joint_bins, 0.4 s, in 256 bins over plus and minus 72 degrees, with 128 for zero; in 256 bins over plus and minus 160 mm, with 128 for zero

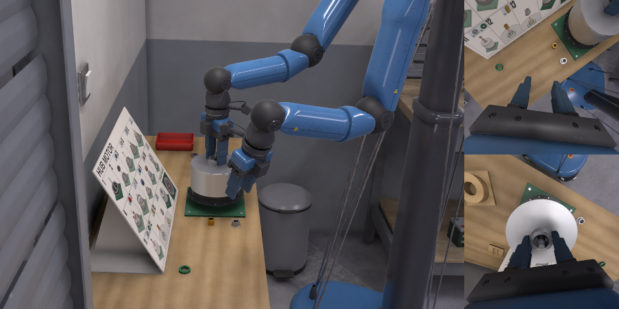R joints -36 32 57 0 -90 0, 519 100 145, -1 0 -100, -58 81 0, 42. L joints 29 4 101 20 -99 109, 463 344 173, 24 -25 -94, -72 -69 0, 42. Torso joints 832. Base. Camera 523 1634 838, -3 -91 -41, -100 2 3

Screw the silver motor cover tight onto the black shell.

128 128 129 128 127 214 90 128 128 128 128 128 128 113 128 128 128 128
